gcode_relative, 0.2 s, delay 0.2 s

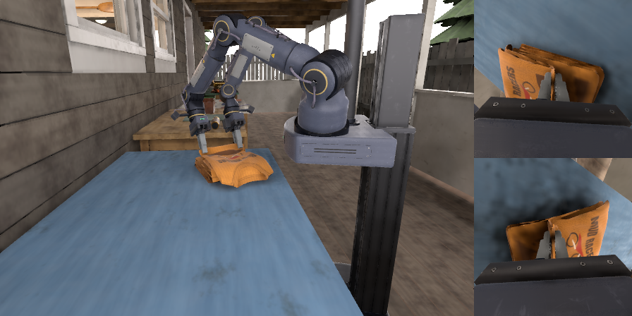R 362 -55 81, -28 35 -89, -56 70 45, 7. L 479 37 80, -28 35 -89, 55 -70 -45, 6. Base. Camera 115 1050 363, 22 -93 -28, -98 -22 -2

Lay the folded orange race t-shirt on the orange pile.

T1 G91 G1 X3.2 Y-4.0 Z-2.2 A0.3 B0.3 C0.5 S5.7
T2 G91 G1 X2.4 Y-4.1 Z-2.1 A0.2 B0.5 C0.0 S6.0
